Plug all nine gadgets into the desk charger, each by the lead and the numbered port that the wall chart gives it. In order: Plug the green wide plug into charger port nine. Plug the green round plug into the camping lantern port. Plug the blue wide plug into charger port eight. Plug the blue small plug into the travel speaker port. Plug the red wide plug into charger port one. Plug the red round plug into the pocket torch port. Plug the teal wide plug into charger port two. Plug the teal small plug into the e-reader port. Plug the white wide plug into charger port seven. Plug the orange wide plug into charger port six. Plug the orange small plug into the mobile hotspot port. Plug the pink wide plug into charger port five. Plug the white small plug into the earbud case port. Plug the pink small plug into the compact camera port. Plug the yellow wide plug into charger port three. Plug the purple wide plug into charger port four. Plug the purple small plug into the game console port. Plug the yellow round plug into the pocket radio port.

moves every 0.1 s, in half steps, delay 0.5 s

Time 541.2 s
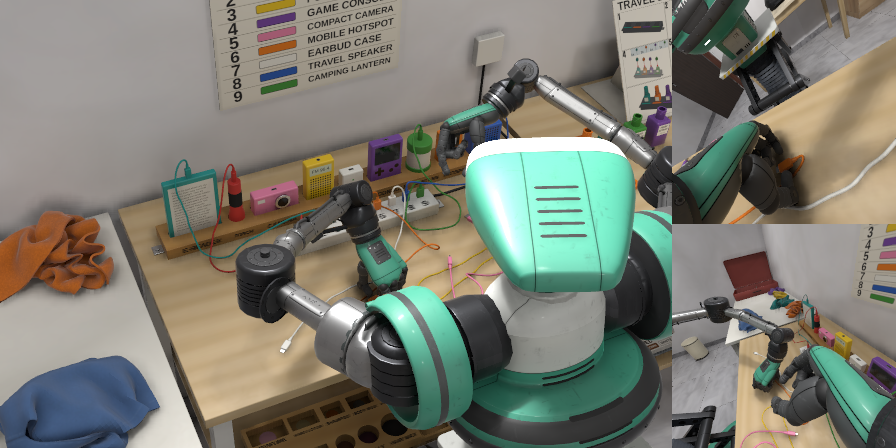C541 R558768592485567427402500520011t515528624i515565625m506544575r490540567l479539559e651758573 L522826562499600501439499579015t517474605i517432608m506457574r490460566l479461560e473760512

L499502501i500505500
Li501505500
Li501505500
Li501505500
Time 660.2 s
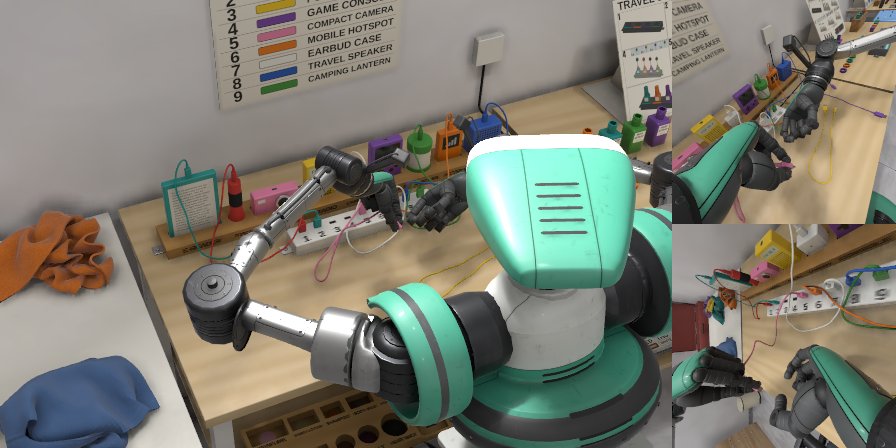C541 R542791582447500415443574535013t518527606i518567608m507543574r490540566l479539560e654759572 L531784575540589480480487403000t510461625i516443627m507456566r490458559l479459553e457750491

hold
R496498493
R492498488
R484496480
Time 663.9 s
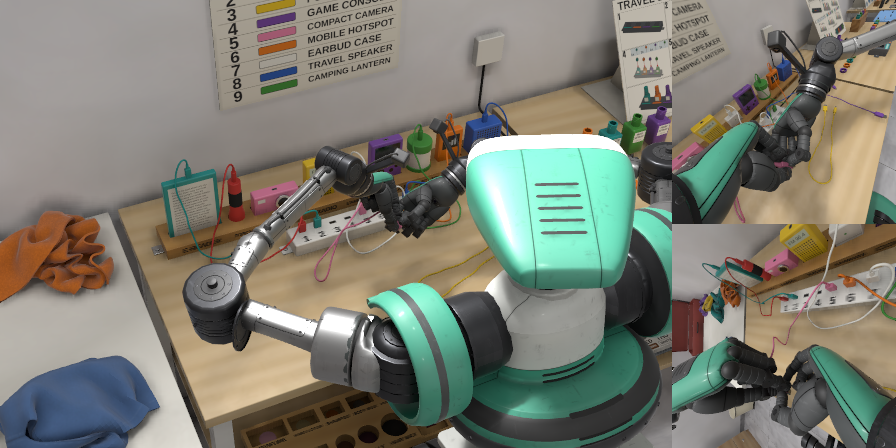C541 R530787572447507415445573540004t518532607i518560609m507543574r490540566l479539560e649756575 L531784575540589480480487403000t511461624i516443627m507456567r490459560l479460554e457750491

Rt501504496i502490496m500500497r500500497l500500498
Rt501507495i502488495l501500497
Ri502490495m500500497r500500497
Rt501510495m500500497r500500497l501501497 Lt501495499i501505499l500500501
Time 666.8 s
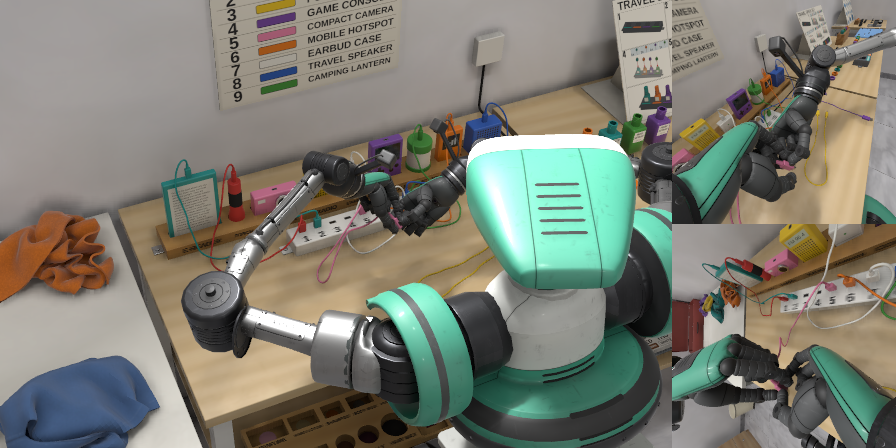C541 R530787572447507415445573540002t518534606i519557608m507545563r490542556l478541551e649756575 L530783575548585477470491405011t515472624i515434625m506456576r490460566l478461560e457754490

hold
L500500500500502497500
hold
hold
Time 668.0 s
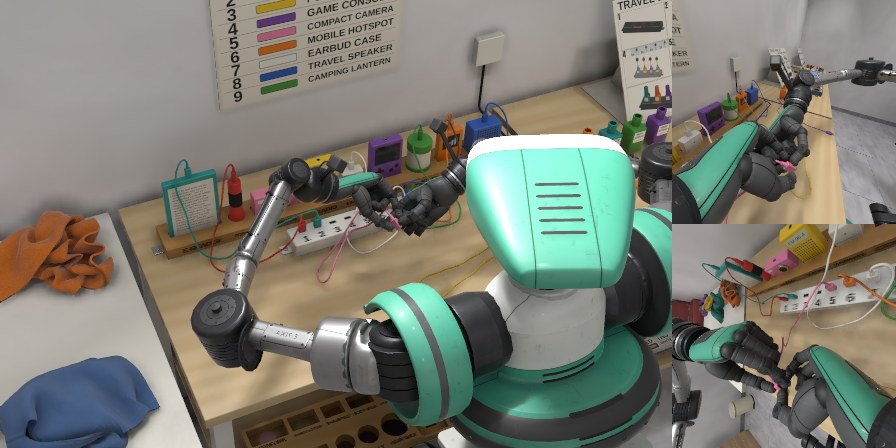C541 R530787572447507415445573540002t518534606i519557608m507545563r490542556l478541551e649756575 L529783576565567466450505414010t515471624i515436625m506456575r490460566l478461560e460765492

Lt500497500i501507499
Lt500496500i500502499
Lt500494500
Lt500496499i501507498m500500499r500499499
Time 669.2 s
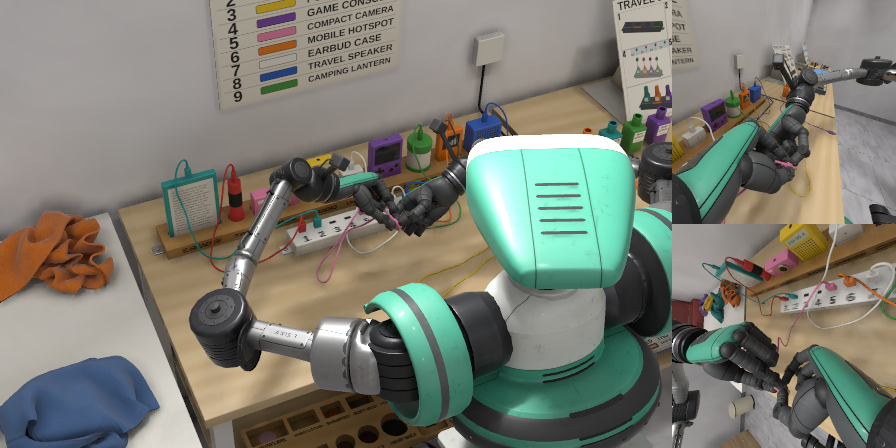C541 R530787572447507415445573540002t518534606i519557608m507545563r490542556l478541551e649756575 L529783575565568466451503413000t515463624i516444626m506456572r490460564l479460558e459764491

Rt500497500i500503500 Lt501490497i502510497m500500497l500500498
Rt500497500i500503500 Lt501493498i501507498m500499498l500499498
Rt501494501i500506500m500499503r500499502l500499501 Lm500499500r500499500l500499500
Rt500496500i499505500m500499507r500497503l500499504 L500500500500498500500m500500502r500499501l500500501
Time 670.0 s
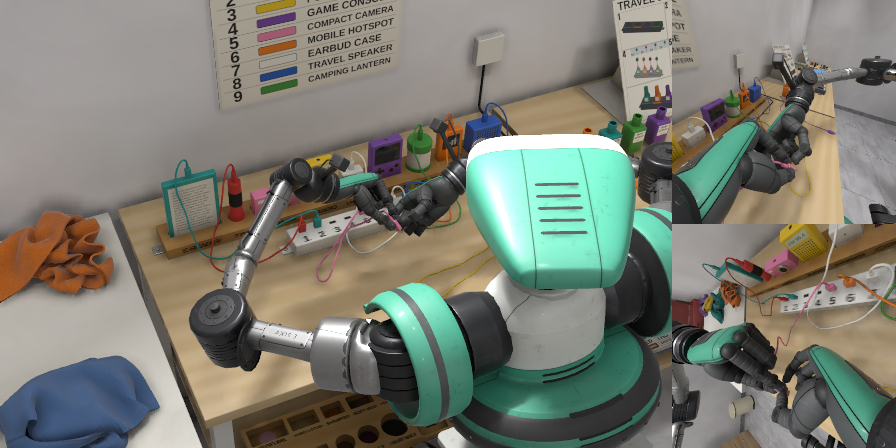C541 R530787572447507415445573541008t517530607i519561608m507545563r490542556l478541551e649756575 L529783575565568466451503413000t515464625i516446626m506455564r490459558l479459552e459764491

Rr500500502l500500502
Rr500500502
Rr500500502l500500501
R503502500r500500502
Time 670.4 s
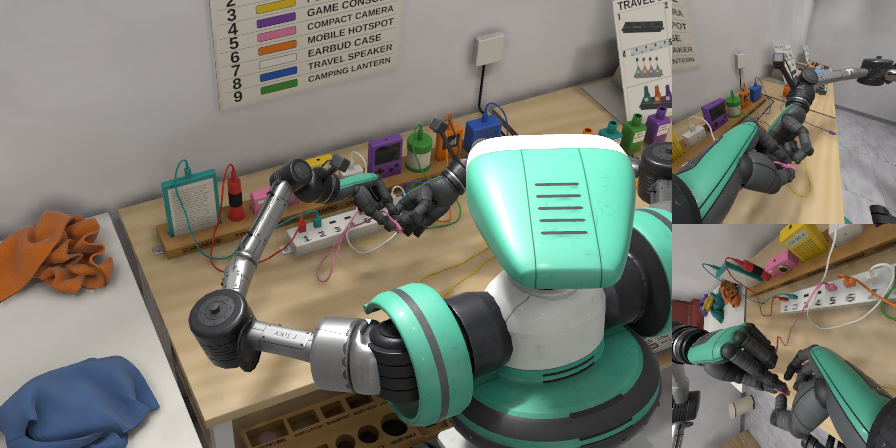C541 R530787572447507415445573540011t517528607i518565608m507543571r490540562l479540556e649756575 L529783575566568467452503412000t514465625i516446626m506456567r490458559l479460554e459764491

R510504502
R517508503
R522510509e517498495 L499498501
R532512520e519498494 L490498507500496506500
R538510533501500501500 L477498516500490511500
R541506538504498502500 L459496527501480518500e492468497
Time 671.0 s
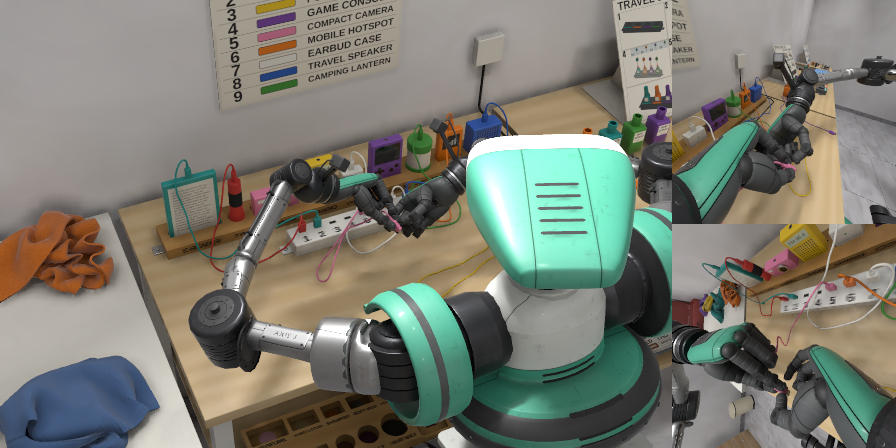C541 R530787572447507415445573540010t517529606i518565608m507543574r490540565l479539560e649756575 L529783575566568467452503412000t514465625i516446626m506456567r490458559l479460554e459764491

R537504537508496503500 L445496538502472526500
R523498528517492503500 L432494547503466533500
R509492516524490505500 L423496552501462537500t501492498r500500501
R496488498531486507500 L419496556503460538500t502491497i502509497
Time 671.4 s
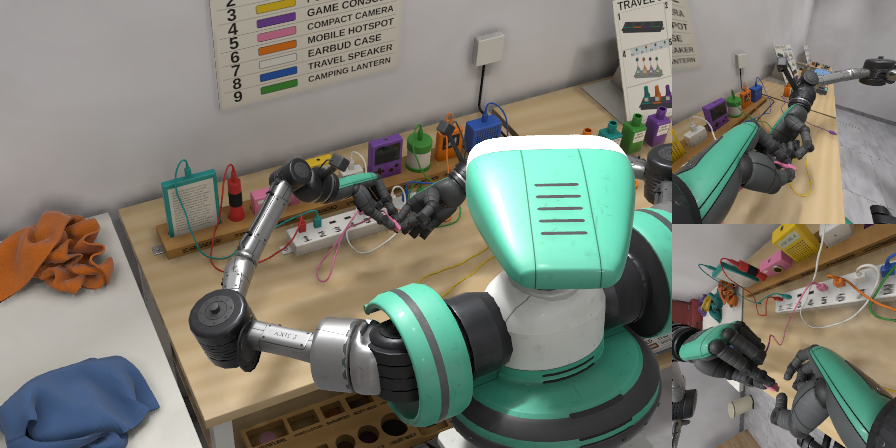C541 R534790574447507415445573541010t517529606i518565608m507543574r490540566l479539560e652756574 L528783576565569467453503412000t515465625i516446626m506456567r490458559l479460554e459764491

R485486484537484507500 L419496556503458538500t502490497i502510497m500500499r500500499l500499499
R480484478539482507500 L422496557503458541500t502489496i502511496m500499498r499499498
R478482477539482507500 L422496557503460541500t501488496i501512495m500500497r500499497l500499498e512460527
R478484477539482507500 L421496559503460541500m500500497r500499498e516462532
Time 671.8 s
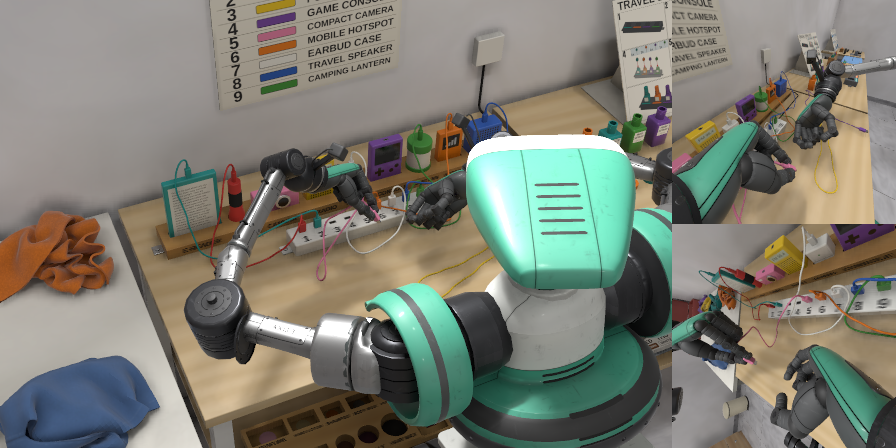C541 R541791582449511415442569543010t517529606i518565608m507543574r490540566l479539560e655757572 L518783584557579479469497405000t515465625i516446626m506456567r490458559l479460554e457757491

R480484478541482509500e490478507 L421498559503460538500i502512496m500499498r500499498l500500498e521468538
R480486478539482507500 L427502560501462537500t502488497
R478482477538482508500 L431504561503468533500m500499499
R480484475538482508500 L441512563502474526500
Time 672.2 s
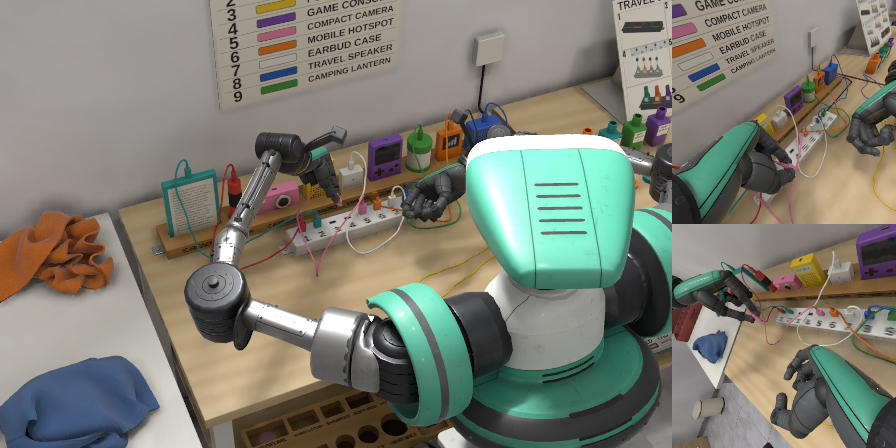C541 R540789580458530415434554552010t517529606i518565608m507543574r490540566l479539560e654755573 L500783596538592494499494400000t515464625i517446626m506456566r490458559l479459553e458750493

R480484475541482509500 L453520561501482518500
R481486474541482509500 L467528555
R481486474538484508500 L479532545503496506500
R484488477534486507500e491478503 L488532531
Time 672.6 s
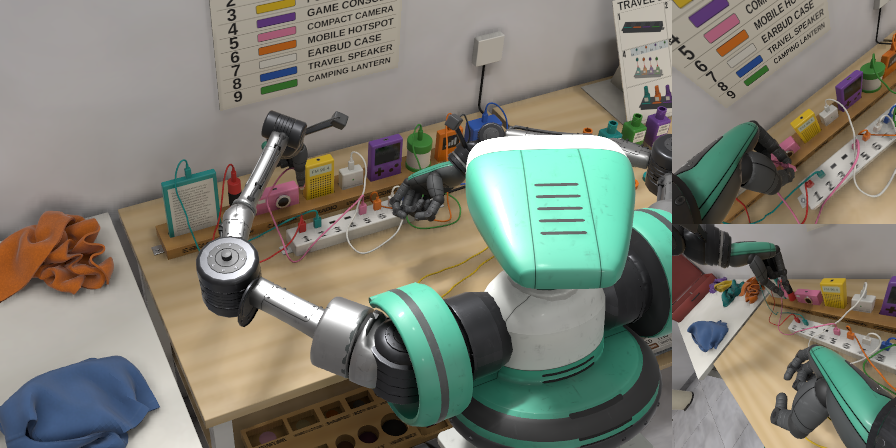C541 R536787576466551421425535555010t517529606i518565608m507543574r490540566l479539560e652751574 L484783608514599502527498404000t514464625i516446626m506455563r490457556l478459551e462744501

R485488481528488507500 L492528518501500501500
R491492487520490504500 L497522508i502511496l500499500
R495496491513494502500 L500514503t502492497i501508497
L503506500t502493498i500506498m500501502r500501501l501500502
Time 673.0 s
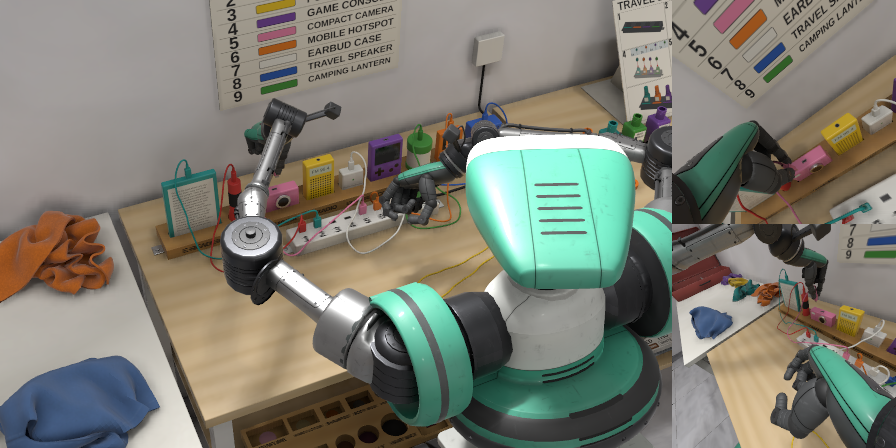C541 R532784571472570434416515552010t517529606i518565608m507543574r490540566l479539560e650748575 L473786621501600503539503408000t514464625i516446626m506455563r490457556l478459551e470744511

Li501507498m500501503r500501502l501501502
Lm500501503r500501503l501501503
Lm500500503
L500502500501498499500
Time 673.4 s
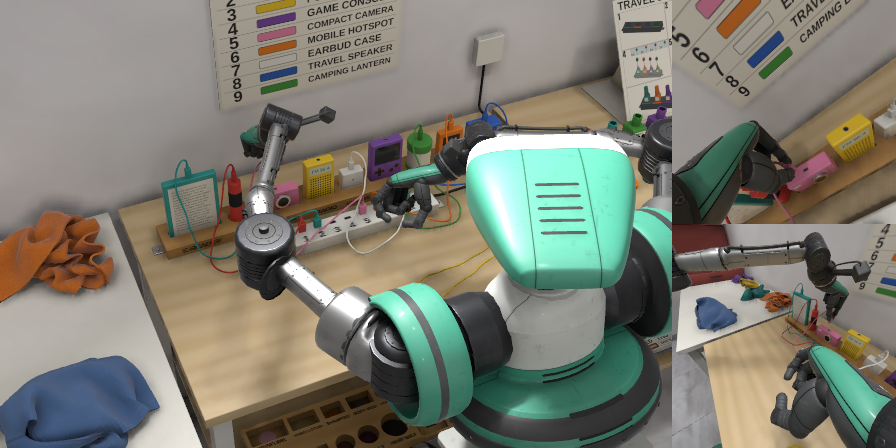C541 R529783568474581447411502546010t517529606i518565608m507543574r490540566l479539560e648745576 L471792625500600504540503408000t514464625i517446626m506455563r490457556l478458551e474747515

L501508504504494493500
L503516506506492489500
L503520506
L501518501
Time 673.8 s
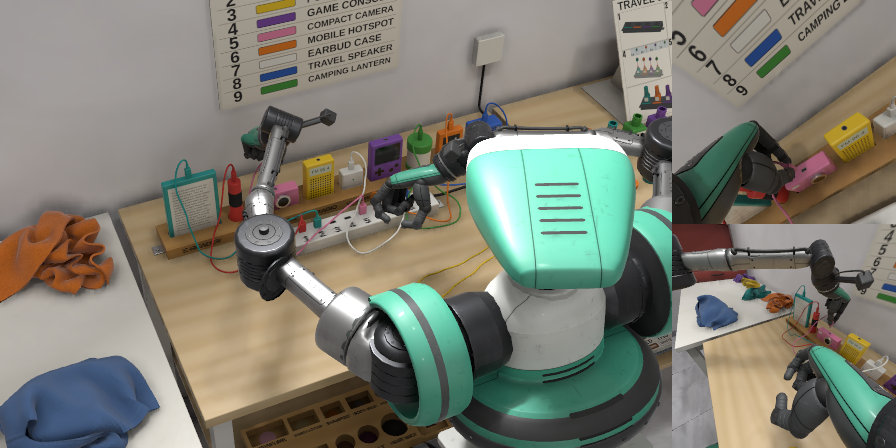C541 R528782567474582449411500545010t517529606i518565608m507543574r490540566l479539560e648744576 L471793625500600504540504408000t515464625i516446626m506456565r490458558l479459553e474747515

L501514501
L500510500
hold
hold
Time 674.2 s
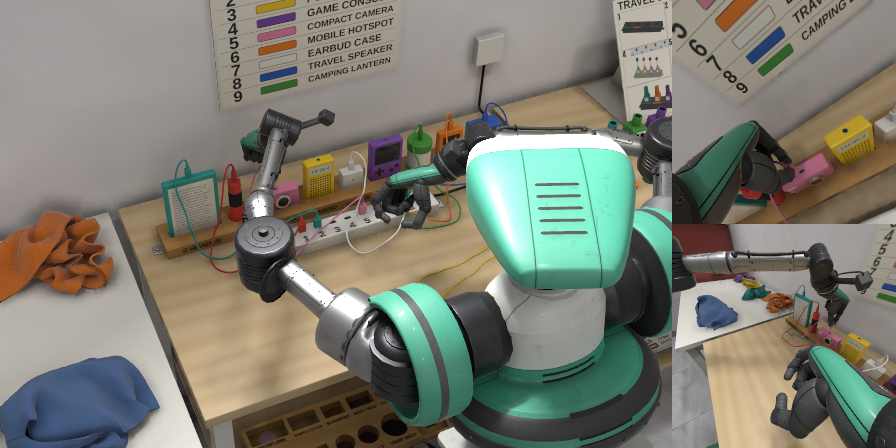C541 R529782567474582449411500545010t517529606i518565608m507543574r490540566l479539560e648744576 L471794626503600506543504410000t515464625i517446626m506456567r490458559l479459554e474748515

hold
hold
hold
L503500500501496513500e500488500
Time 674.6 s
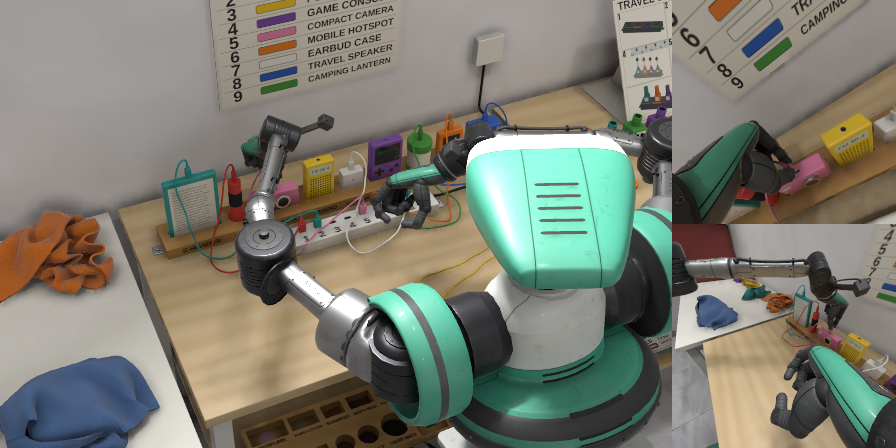C541 R529782567474582449411500545010t517529606i518565608m507543574r490540566l479539560e648744576 L471798627505600507544504410000t515464625i517446626m506456567r490458559l479459554e474750515

L506502500502494526500
L506502500502496523500
hold
hold
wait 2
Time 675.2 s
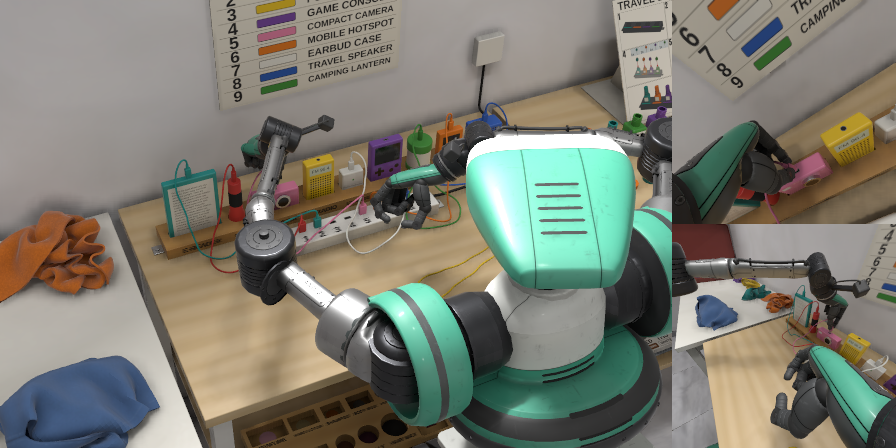C541 R528782567474582449411500545010t517529606i518565608m507543574r490540566l479539560e648745576 L471798627502600507544506411000t515464625i517446626m506456567r490458559l479459554e474749515

hold
L501502499500498500500t502492498i501509497
L501504499500496500500m500500499
L501508499500494500500l500500499
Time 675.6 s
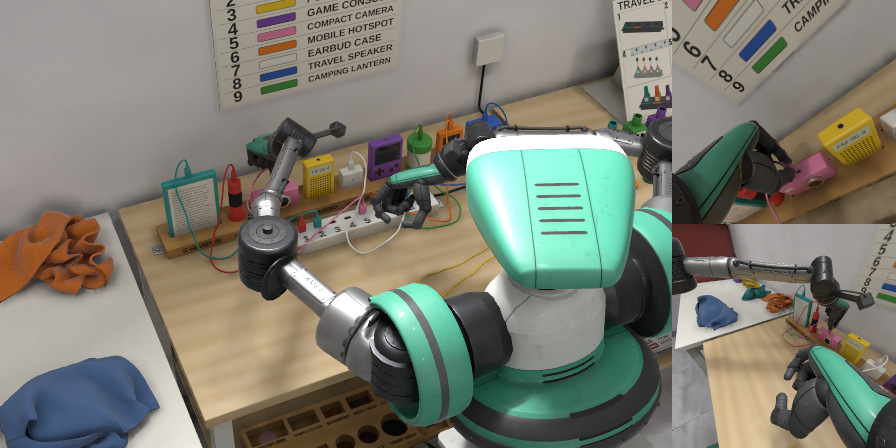C541 R529782567474582449411500545010t517529606i518565608m507543574r490540566l479539560e648745576 L471798627491599508545511411000t515464625i517446626m506456567r490458559l479459554e474748516

L501510499r500500499
L501510499499496501500m500500499
L499512499
L499510499500498500500t501490497i501509497m500500499
Lt502488496i502511496m500500498r500499499l500500499
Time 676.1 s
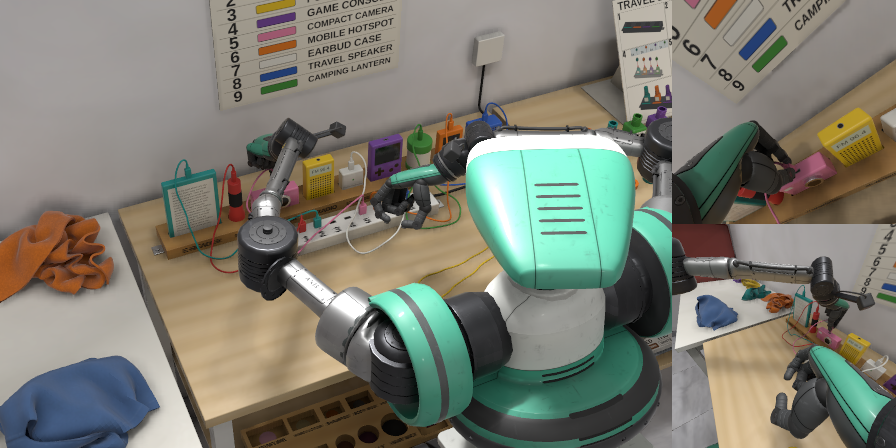C541 R529782567474582449411500545010t517529606i518565608m507543574r490540566l479539560e648745576 L472799627492599508546511412000t515465625i516446626m506456567r490458559l479459554e474748516

Lt501487496i502512496r500499498l500499498
Lt502486496i503514495m500500498
Lt502485495i503516494
Lr499500499
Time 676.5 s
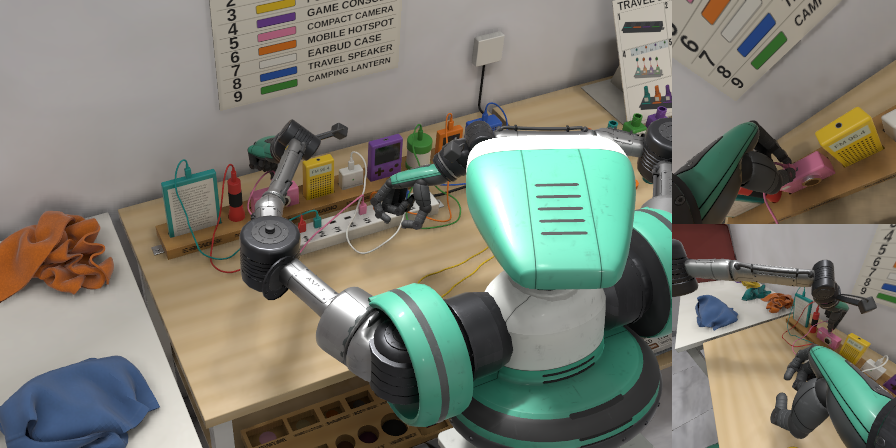C541 R529782567474582449411500545010t517529606i518565608m507543574r490540566l479539560e648745576 L472800627491599507549511413000t515465625i516447626m506455566r490458559l478459553e475749516

Lt502485495
Li501516493
L497506500500496497500t503479492i502522490
L496506498502490490500t503476491i502525488
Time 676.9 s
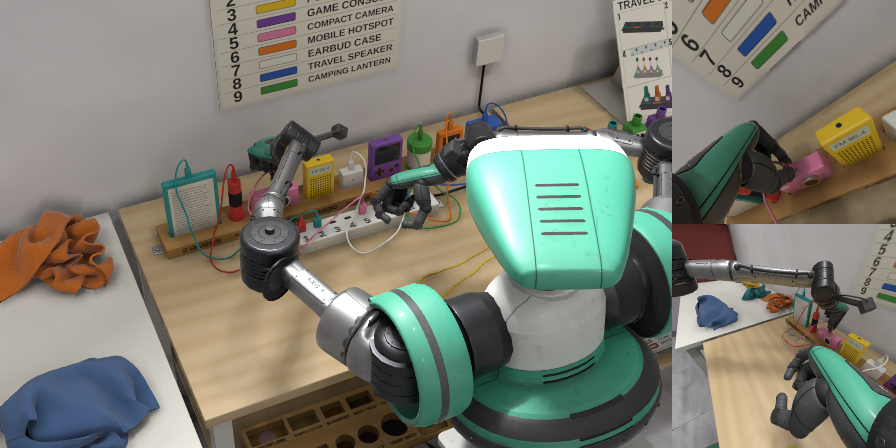C541 R529782567474582449411500545010t517529606i518565608m507543574r490540566l479539560e648745576 L472800627491599508549511414000t515464625i517446626m506455564r490457557l478458551e475749516

L496508498502488487500
L496512498500488492500t505476490
L496514498500492497500
L499516499500494500500
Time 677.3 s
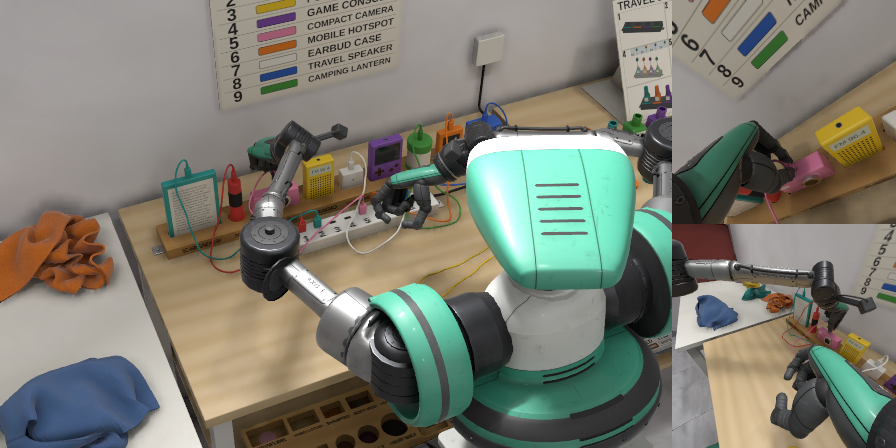C541 R529782567474582449411500545010t517529606i518565608m507543574r490540566l479539560e648745576 L472800626491599508549511414000t515464625i519447626m506455563r489457556l478458551e475749516

L499518499499496501500
hold
L496516498497498500500
hold
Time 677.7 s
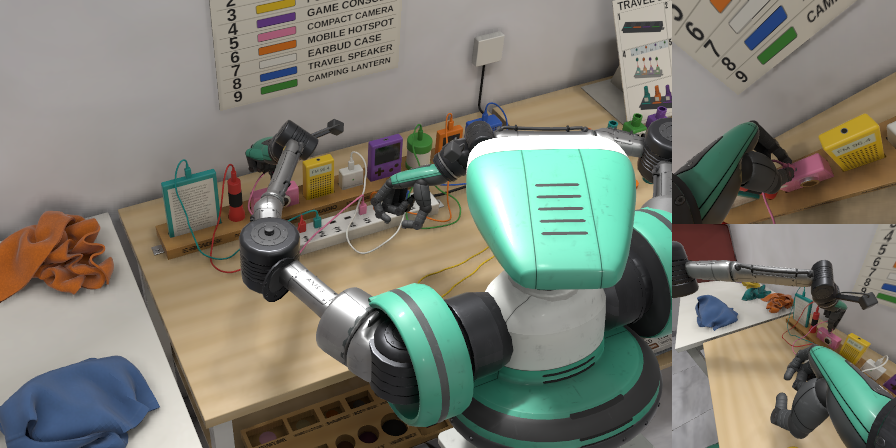C541 R529782567474582449411500545010t517529606i518565608m507543574r490540566l479539560e648745576 L472800627497600509555509417000t514463624i517447626m506455563r489457556l478458551e475750516

hold
L496516498t506473488i505529485
Lt507472488i506530485
L496520498
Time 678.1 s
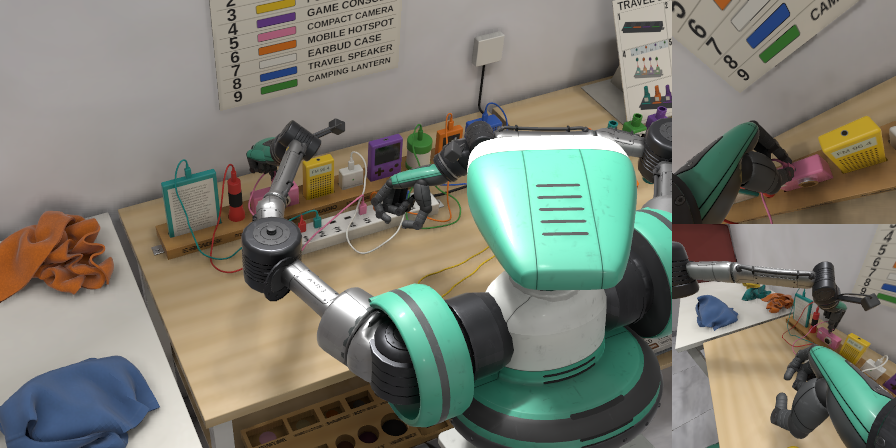C541 R529782567474582449411500545010t517529606i518565608m507543574r490540566l479539560e648745576 L472801627496599510558510419000t514463624i517447626m506455563r489457556l478458551e476750517

L496522498
L496524498i506529485
L496526498
L494530497
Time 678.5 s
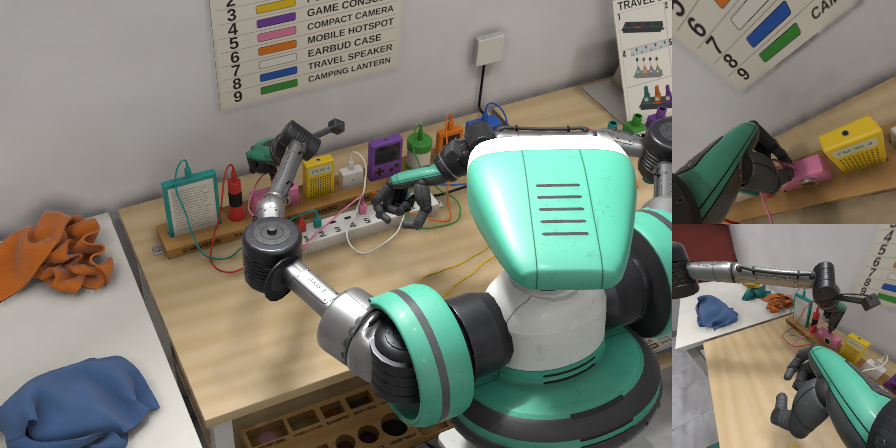C541 R529782567474582449411500545010t517529606i518565608m507543574r490540566l479539560e648745576 L472801627496599509558510419000t514463624i517447626m506455563r489457556l478458551e476750517

L494532497
Lt504471487
hold
hold
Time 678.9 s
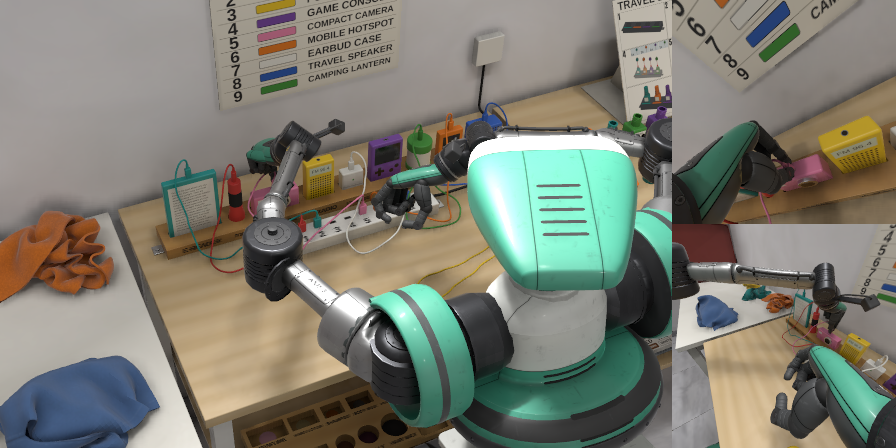C541 R529782567474582449411500545010t517529606i518565608m507543574r490540566l479539560e648745576 L472801627496599510558510419000t515463624i516447626m506455563r489457556l478458551e476750517

L497514497t503485495i503516494
L497504497t501500500i500501500
L496502498t500501500i499500500
L499502499t500502500i499500499
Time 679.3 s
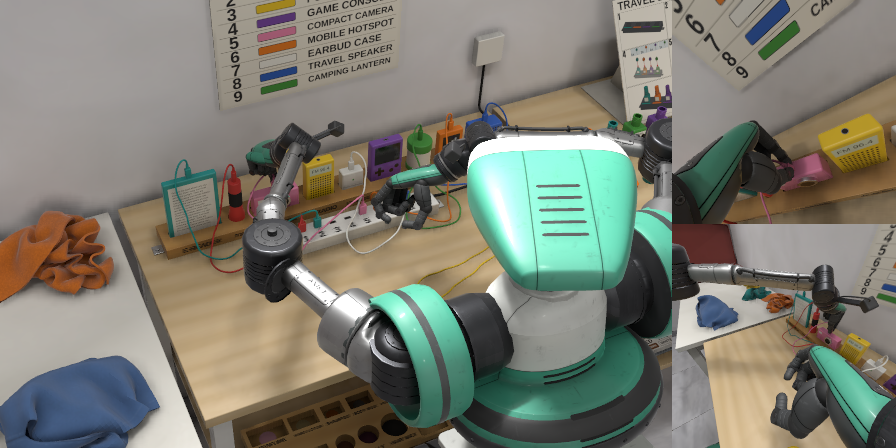C541 R529782567474582449411500545010t517529606i518565608m507543574r490540566l479539560e648745576 L472802627496599510558510419000t514463624i516447626m506455563r489457556l478458551e476751517

L499494499t500502500i500499499
L500484500t500502500i500498500
L500472500t501507500i498485500m500501504r500501502l501502502
L500464500t501509499i498483497m500500506r500502506l500501503e499478499
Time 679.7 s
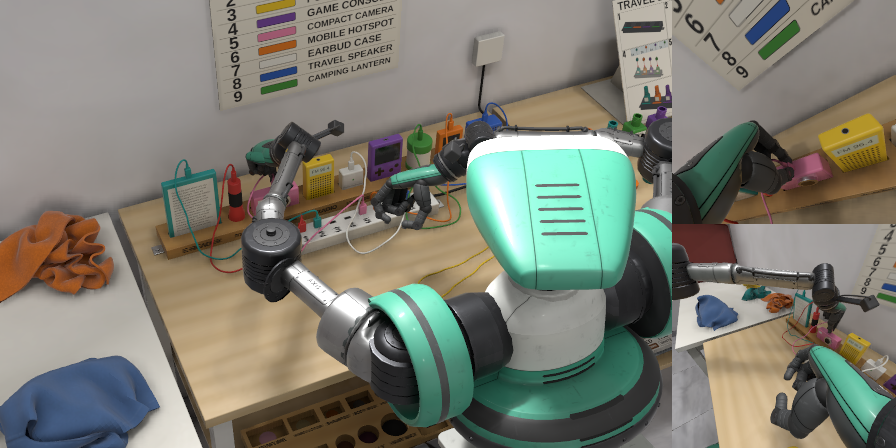C541 R529782567474582449411500545010t517529606i518565608m507543574r490540566l479539560e648745576 L472802626496600509558509419000t514464624i517445627m506455563r489457556l478458551e476750517

L501464499t501506500i498487498m500501504l501502506
L500468500t501500500i500498499m500502504
L500480500i500503501m500501504r500500502l500500503
L500492500m500501503r500500502l500500502
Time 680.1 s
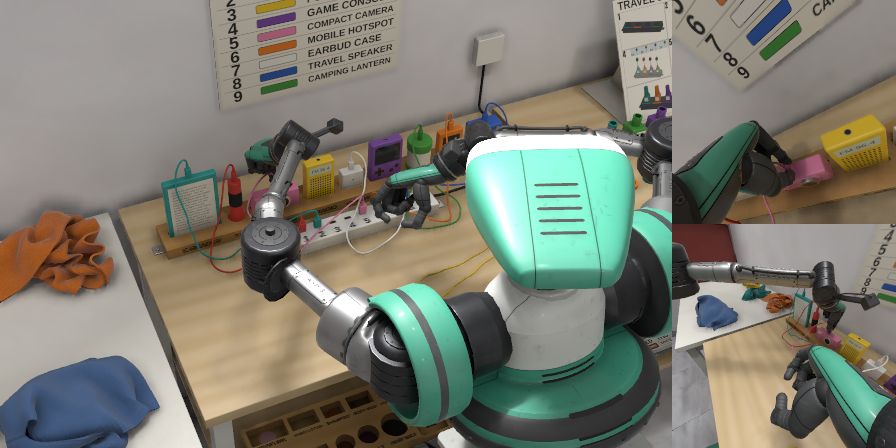C541 R528782567474582449411500545010t517529606i518565608m507543574r490540566l479539560e648745576 L471800626496600508558509419002t514468625i516446626m506456563r489457556l478458551e476750517

Lt500499500m500500502
Lm500499502r500500502
L501498499l501500501
L506492489r500500502
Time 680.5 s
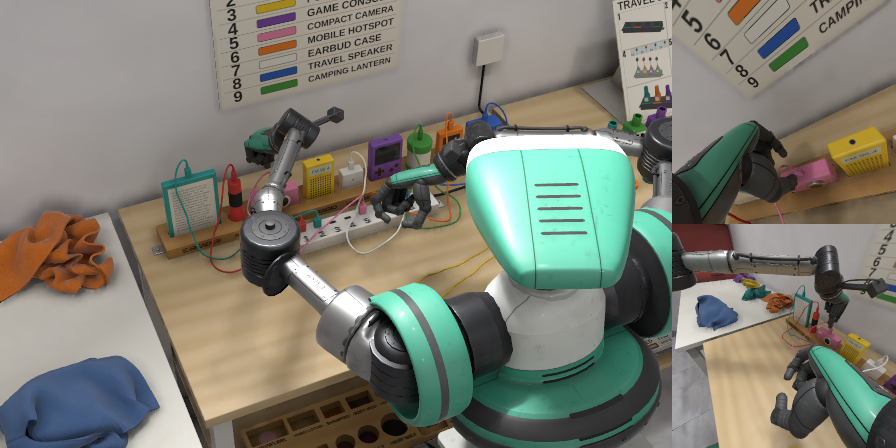C541 R529782567474582449411500545010t517529606i518565608m507543574r490540566l479539560e648745576 L471793626496600509558509419014t515473624i515432625m506458570r490459562l479461557e475746517

L509484475m500499501
L516472452
L521462431499504499500
L523458410496508498500e443476427
L522462392494512497500e442478417
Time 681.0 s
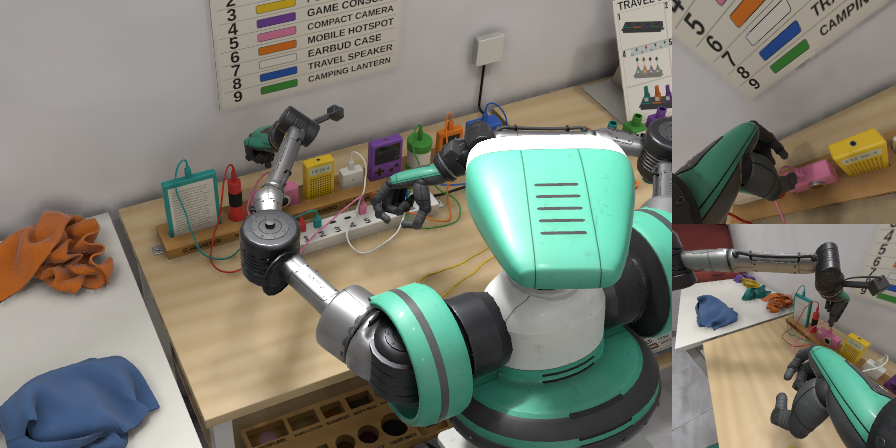C541 R529782567474582449411500545010t517529606i518565608m507543574r490540566l479539560e648745576 L471793626496600508558509419011t515472625i515434625m507457573r490459565l478461559e475746517

L517470380492516497500e444486407
L514478377489520497500e450492402
L510484387489520497500e461496408
L509486404492518497500e472498420
